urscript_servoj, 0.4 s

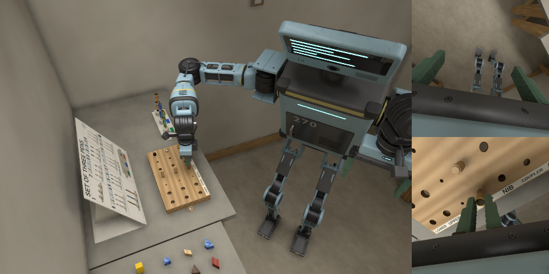R joints 107 79 -90 113 -95 83 -88, 420 -424 79, 0 0 -100, -85 -53 0, 15. L joints 142 34 -79 86 -68 115 -120, 484 193 412, 0 0 -100, 0 -100 0, 110. Torso joints 411. Base. Camera 1069 91 988, -61 -40 -68, -53 85 -2
servoj([1.8698, 1.3802, -1.5709, 1.9798, -1.6569, 1.4402, -1.5273]) # right
rq_move(221) # right
servoj([2.4856, 0.5955, -1.3856, 1.5085, -1.1814, 2.0145, -2.1018]) # left
rq_move(0) # left
set_torso([0.411])
set_base([0.000, 0.000, 0.0000])

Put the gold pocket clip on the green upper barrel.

servoj([1.8974, 1.3874, -1.5401, 1.9898, -1.6288, 1.4912, -1.5284]) # right
rq_move(228) # right
set_base([0.000, 0.000, -0.0001])
